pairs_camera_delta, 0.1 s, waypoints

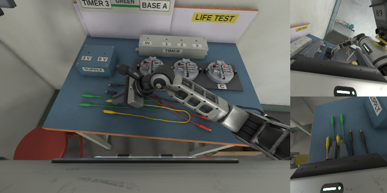R -110 11 481, -76 31 57, 1 -87 49, 10. L -171 -162 189, 100 6 5, -1 74 -67, 110. Base. Head 0 60. Camera 453, 0 -50 -87

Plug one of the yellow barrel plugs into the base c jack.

R: position x=+82 y=-36 z=-37 rotation rx=+18.8 ry=+2.0 rz=-5.3 grip=-10 | L: position x=+0 y=+0 z=+0 | base forward=+0 left=+0 turn_left=+0.0 | head pan=-0.1 tilt=-0.1
